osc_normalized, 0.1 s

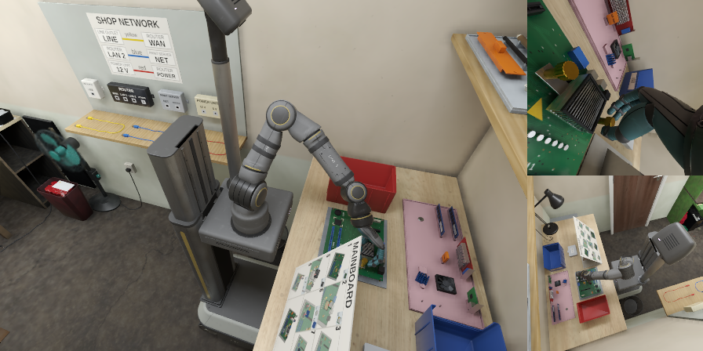R 459 -57 68, -14 -48 -86, 96 -28 0, 20, tips 13 23 104, 20 56 105, 5 56 105. Base. Camera 313 -545 839, -25 68 -69, 95 32 -3

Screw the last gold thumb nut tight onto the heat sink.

[0.001, 0.002, 0.002, 0.000, 0.000, 0.000, 0.50, 0.000, 0.000, 0.000, 0.000, 0.000, 0.000, 0.000, 0.000, 0.000, 0.000, 0.000, 0.000]
